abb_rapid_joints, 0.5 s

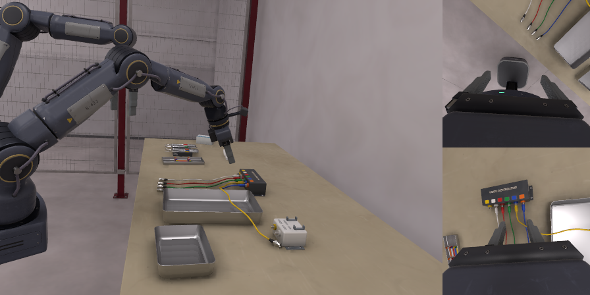R joints -6 53 -9 52 -19 51 43, 728 -239 130, 42 -6 -90, -55 -81 -21, 45. L joints -36 34 3 73 -17 87 42, 445 -16 269, 0 0 -100, 0 -100 0, 110. Torso joints 509. Camera -131 -1063 434, 68 69 -23, 72 -69 8
T_ROB_R: MoveAbsJ [-6.0,53.1,-9.4,51.8,-19.1,51.1,42.8], vmax, fine, tool0;
T_ROB_R: g_MoveTo 45.5;
T_ROB_L: MoveAbsJ [-36.5,33.8,2.8,72.8,-17.1,86.6,42.0], vmax, fine, tool0;
T_ROB_L: g_MoveTo 110.0;
Set_torso [508.6];

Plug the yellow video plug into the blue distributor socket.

Stop;
